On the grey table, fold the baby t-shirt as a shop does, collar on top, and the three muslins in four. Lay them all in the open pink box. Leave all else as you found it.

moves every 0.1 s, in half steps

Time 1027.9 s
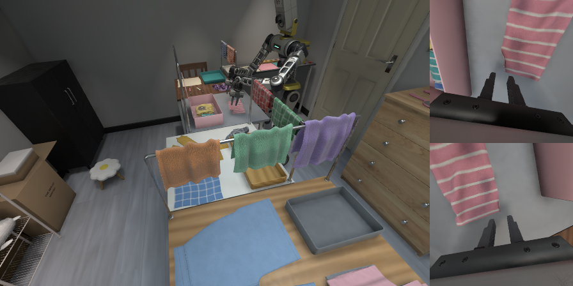C539 R522680649480598499402480494026e580647701 L529680592479598498598521506026e597621550

R502500501 Le494484495
R505500503499506502500 L501498503501494498500
R509500505498510504500 L500496504504490497500
R513500505496514507500 L499496506504486497500
R517500506494518508500 L500496509504482497500
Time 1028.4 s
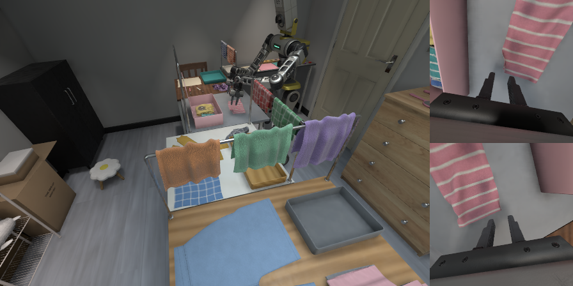C539 R524680650476597499403476502029e583648702 L528679593480598499597520514029e596619549

R521500508494522508500 L500494513505478498500
R522500509493526510500 L499494515505474498500
R525500508490528511500 L501494516505472498500
R525500508489530512500 L500494518506470496500
R523500507489530512500 L498496521506468496500
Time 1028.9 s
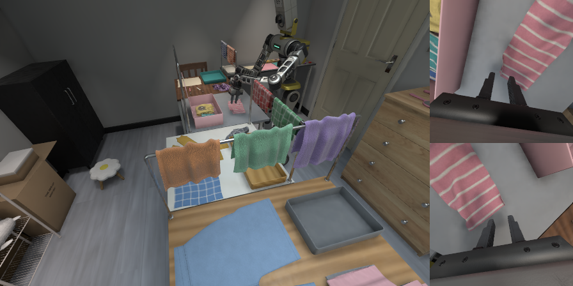C539 R530680652466594498410468528029e593654705 L528678597483598500591516539029e594620553

R521500506487530512500 L500498522504468496500
R521500506487528512500 L500498522504470496500
R522500505487528512500 L500498522504470496500
R521500504486528511500 L501500525504470496500
R519500503486528511500 L502500523503470495500
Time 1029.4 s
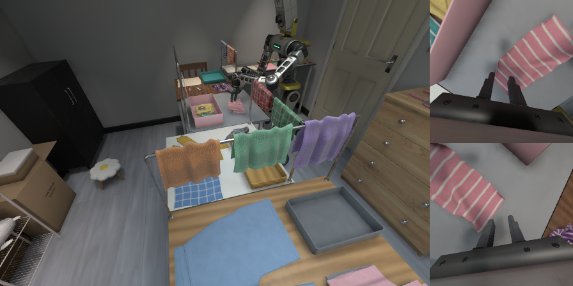C539 R536680653455589497425464556029e605657706 L528677604487599500575510565029e591623558

R517502502486528511500 L501500525502468496500
R517504502485526512500 L502502528504468497500
R517504502484526514500 L501504530504468496500
R518506500483528516500 L502504532503466495500e485500526
R516508499480528517500e541502512 L502506532503466495500e486496524
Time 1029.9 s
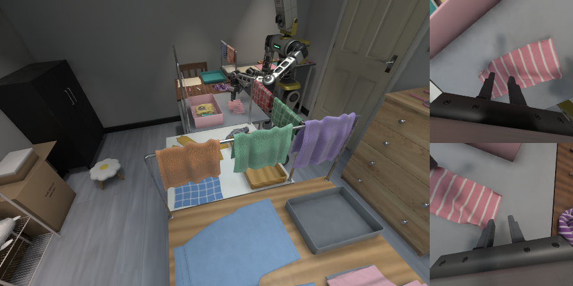C539 R541681654443582497448467579029e618659706 L529678611492600499552505586029e588624566

R516508499478526516500e525500526 L502508532504466496500
R516508499479526514500e514498530 L503510535503468495500
R514510498480524512500e510496525 L502510539503470495500
R511512496481522511500e509496522 L502508541502470496500
R509512496479522510500e503498520 L502510541502472496500
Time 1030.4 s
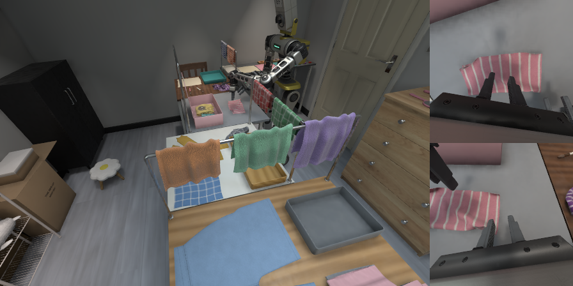C539 R545683653432574497472479594029e622659713 L529681622496600500523501597029e586626575

R508512497478520507500e499498520 L500512545502474496500
R506512496479516505500e495498518 L500514549499478497500
R503512495482514504500e498498513 L498516553496482498500
R502512492483512503500e499498506 L496520556496482498500
R505514491484510501500e496498507 L496520556495484497500
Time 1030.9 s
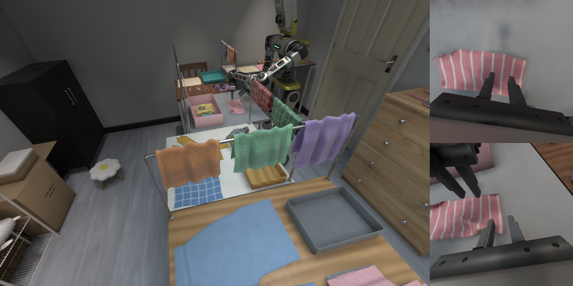C539 R547686652428569494488496599029e622658717 L529685636500600498502502600029e583627589

R504514493486508502500e495498509 L495520554495488497500
R501512494488506501500e497498505 L494516546496492498500
R501508494491504500500e502500501 L497514537496494500500
R502506496494504499500 L497510528496496500500
R501504498496502500500 L497506519
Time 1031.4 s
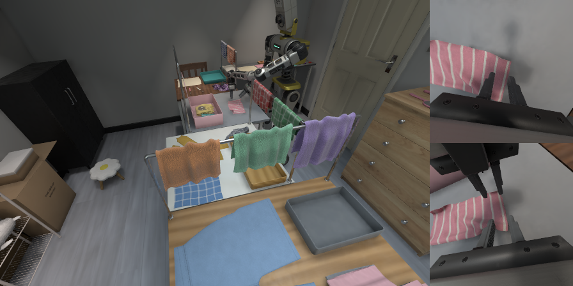C539 R547689650427568491494506600029e622658718 L528689647502600493494507600029e581623606

hold
R500502500 L499502502
hold
L501500503500498500500
hold
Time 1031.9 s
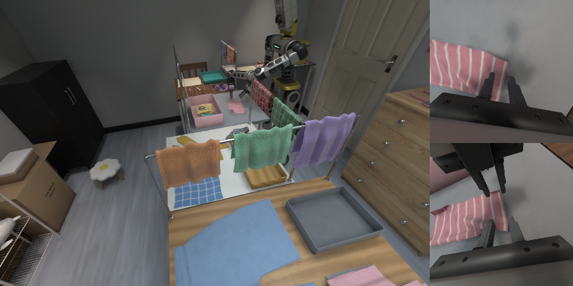C539 R547690650427568491494507600029e622658718 L527690649502600493493507600029e581623607

L500500500500500500500
hold
Le492488494
Le488482489
Le488482492
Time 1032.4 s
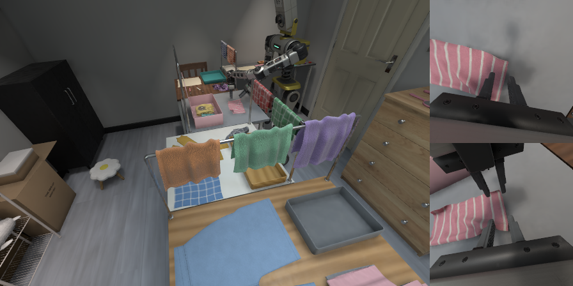C539 R547690650427568491494507600029e622658718 L527690649502600493494507600029e580621606

Le489482495
R497502501 L500504500
R493506501 L500510500
R487510503 L503516504
R486514502 L502518505501500498500
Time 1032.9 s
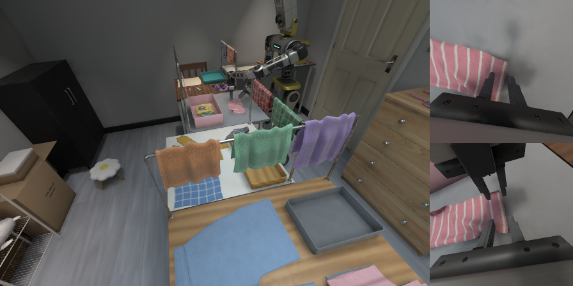C539 R545691650427568491494507600029e621658718 L527692649502600493493507600029e579619607

R488516501 L500520504
R493516501 L499522502
R496518500 L502522501
R496518500 L502522501
R498516499 L500518500
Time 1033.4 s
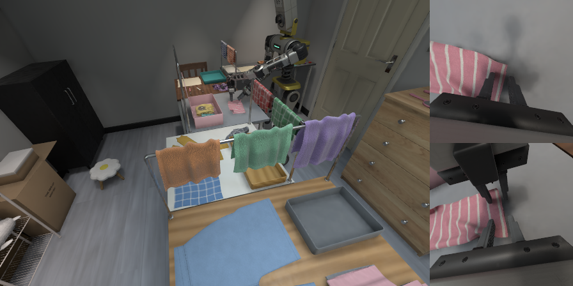C539 R544696650427568491494507600029e621658718 L528698649503600494493507600029e581620612

R500512500 L500512500
L500506500
R500502500
hold
hold
R501502498500500500497 L499502497500500500497
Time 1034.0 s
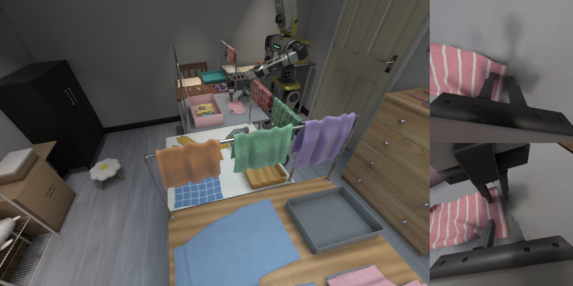C539 R544698650427568491494507600029e621658717 L528699649503600494493507600029e582620614

R499504497 L500504496
R500504496500500500497
L501504494498500499497
R501504494498500499497 L500504491
R499504493 L501506489498500499497
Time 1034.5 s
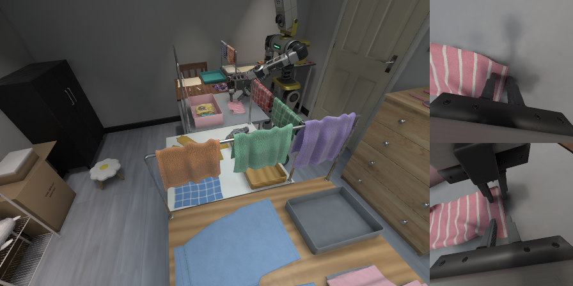C539 R544698650427568491494507600021e621658717 L528699649502600494494506600024e581620613

R499504493498500499497 L501506489
R500504491 L501506489498500499497
R500504491500498500497 L500506487
L500506487498498499497
R501504498501500498497
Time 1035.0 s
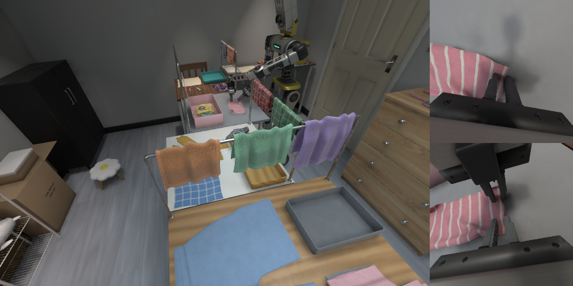C539 R544698648427567491494507600015e621659716 L528699648502600494494506600016e581621611

R501504498 L502506492498500499497
R500504500501500498497
L500506496498500499497
R502504501500500500497
L500506496500498500497
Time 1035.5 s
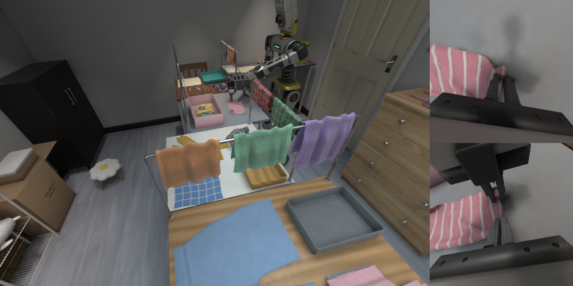C539 R544698648427567491494507600004e621659715 L528699647503600493494507600012e581621611

R502506501501500498497
L500506496500500500497
hold
L501506498498500499497
hold
